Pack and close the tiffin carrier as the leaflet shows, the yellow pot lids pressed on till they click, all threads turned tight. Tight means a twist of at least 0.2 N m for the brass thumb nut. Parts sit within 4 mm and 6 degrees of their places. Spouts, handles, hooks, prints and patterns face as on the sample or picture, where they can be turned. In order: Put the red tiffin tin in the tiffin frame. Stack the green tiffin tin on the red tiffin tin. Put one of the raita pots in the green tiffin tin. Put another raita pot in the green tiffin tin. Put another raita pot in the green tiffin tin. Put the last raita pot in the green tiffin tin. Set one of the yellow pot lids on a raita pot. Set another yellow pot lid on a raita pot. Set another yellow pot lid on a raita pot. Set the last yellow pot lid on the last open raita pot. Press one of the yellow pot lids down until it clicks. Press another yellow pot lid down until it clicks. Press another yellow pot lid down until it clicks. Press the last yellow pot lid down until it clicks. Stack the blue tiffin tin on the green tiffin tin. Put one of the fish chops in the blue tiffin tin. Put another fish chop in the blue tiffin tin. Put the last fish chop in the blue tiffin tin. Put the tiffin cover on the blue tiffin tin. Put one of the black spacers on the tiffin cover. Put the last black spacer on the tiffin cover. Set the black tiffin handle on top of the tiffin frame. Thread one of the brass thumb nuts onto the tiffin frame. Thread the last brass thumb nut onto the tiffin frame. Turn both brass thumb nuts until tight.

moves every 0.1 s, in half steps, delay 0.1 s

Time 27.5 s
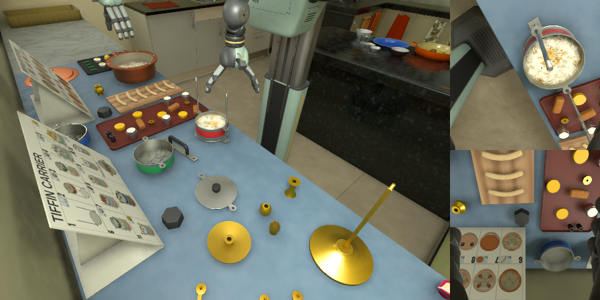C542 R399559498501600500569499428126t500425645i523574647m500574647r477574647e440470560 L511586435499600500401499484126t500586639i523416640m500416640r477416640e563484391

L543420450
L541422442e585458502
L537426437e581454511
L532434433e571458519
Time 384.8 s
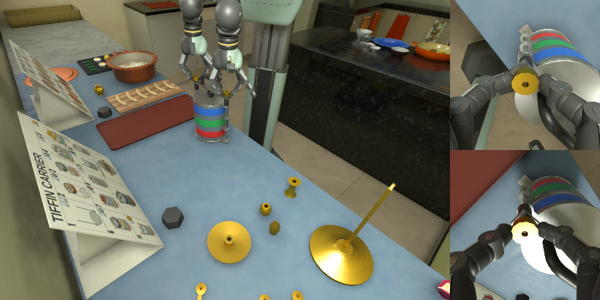C542 R477588461500600500600500495021t500480645i523589640m500518646r477588640e434489515 L505588432500600500400500505021t500521644i523411640m500482646r477414642e571480451

Ri500496502r500493504 Li500506503
hold
R502498504500500500500 Li500506503
Ri500497502r500498501 Li500505503
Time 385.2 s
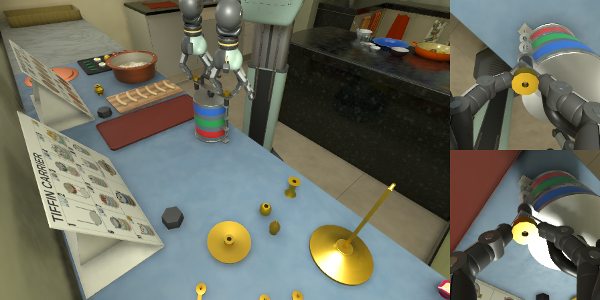C542 R477588461500600500599500485021t500480645i523585642m500519646r477581644e434490515 L505588432500600501401500516021t500521644i523416642m500482646r477416643e571480451

R504498503500498500500t500507498i500497501m500490497 L502496504500496500500t500494498i500504502m500511497r500496498
R504498503500482500500t500502499i500499500m500496499r500500499 L502496504500482500500t500498499i500499499m500504499r500499499
R502498504500462500500t500499500i500501499m500501500r500501500 L502498504498464501500t500501500i500497498m500499500r500501500
R502498504498432501500e509486495 L504498503498432501500i500496498r500501501
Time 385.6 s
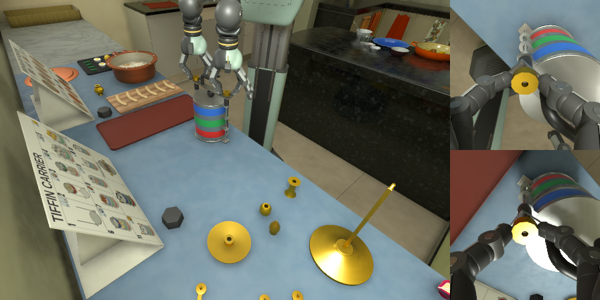C542 R477588461500600501600500495022t500479645i523582643m500519646r477580644e434490515 L505588432500600501400500506023t500521644i523420644m500481647r477415642e572481450

R504498503498406501500t500499500m500501500r500501500 L504498503500404500500t500501500
R503498501500394500500t500499500 L503498501500392500500t500501500m500500499
R502498499500390500500t500498500i500501500m500502500e512482496 L503500501499392498500t500503500i500496498m500498500r500498499
R504498498500390500500 L503500501499392498500i500497498r500497498
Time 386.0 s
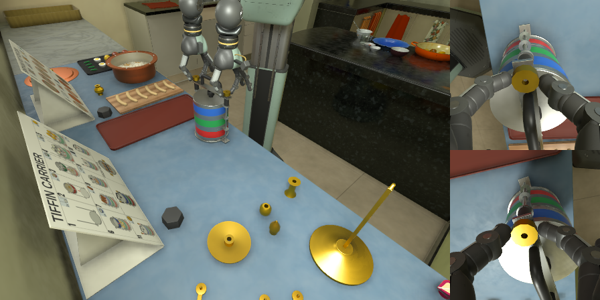C542 R477588462500600500572500569026t500477645i523584642m500521646r477581644e436485515 L505588432500600500427500431026t500523645i523416642m500479646r477415643e574488446

R504498503500392500500 L503498501500390500500m500498500
R504498503500390500500t500499500i500506496m500501500r500508495e511482499 L504498503500390500500t500501500i500492495r500493495e502524492
R503498501500398500500t500499500i500510493m500501500r500512493 L504498503500398500500i500489493m500499500r500490493e496506500
R501496502500438500500i500514490r500513492 L504498503500438500500i500488492r500486489
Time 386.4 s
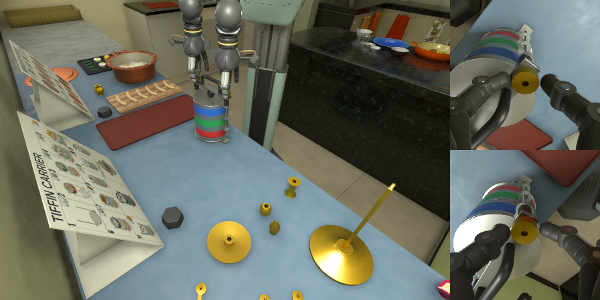C542 R477588461500600500509500600029t500476645i523587641m500522646r477584642e437482514 L505588432500600500491500400030t500525645i523410639m500478646r477413641e575492445

R502498504498478501500i500512491m500501500r500512491 L503498501500478500500i500491493
Rr500509493 Li500494495m500499500
R503498501500500500500i500505496r500508493 Li500497497r500493494
Rr500506495 Li500496497
